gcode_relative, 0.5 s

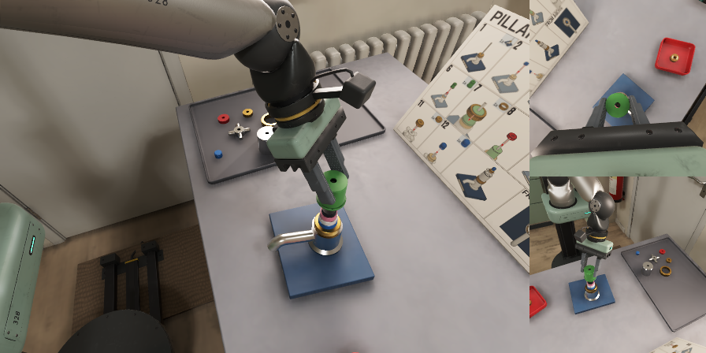R 675 -57 185, 28 -33 -90, -77 -64 0, 38. Base. Camera 527 -292 530, 13 63 -76, 95 -31 -9

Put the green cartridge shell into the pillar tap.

G91 G1 X0.1 Y-0.8 Z-3.9 A0.0 B0.0 C0.0 S28.6
